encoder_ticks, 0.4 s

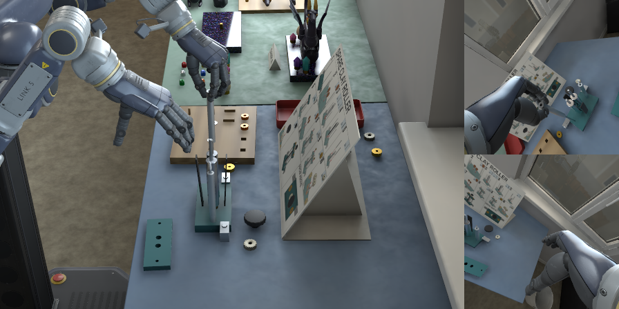R joints 93 94 -40 90 95 -103 1, 361 -471 386, 0 0 -100, 100 0 0, 96, tips 15 -12 123, 21 106 124, 4 106 125, -13 107 122, -28 104 102. L joints 5 104 -80 96 68 -80 64, 439 -119 273, 6 -4 -100, -87 50 -7, 6, tips 15 -34 124, 24 -54 126, 6 -56 125, -10 -43 56, -22 -41 51. Torso joints 544. Base. Camera 531 -1569 1100, -3 83 -56, 100 1 -3
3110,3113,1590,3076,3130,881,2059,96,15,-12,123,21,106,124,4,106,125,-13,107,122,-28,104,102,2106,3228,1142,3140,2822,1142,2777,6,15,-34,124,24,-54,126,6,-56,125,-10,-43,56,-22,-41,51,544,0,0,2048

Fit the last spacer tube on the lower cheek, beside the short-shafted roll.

3110,3112,1590,3077,3130,881,2059,96,15,-12,123,21,106,124,4,106,125,-13,107,122,-28,104,102,2108,3165,1064,3175,2737,1194,2830,0,15,-45,121,23,-50,123,6,-51,123,-10,-43,56,-22,-41,51,544,0,0,2048
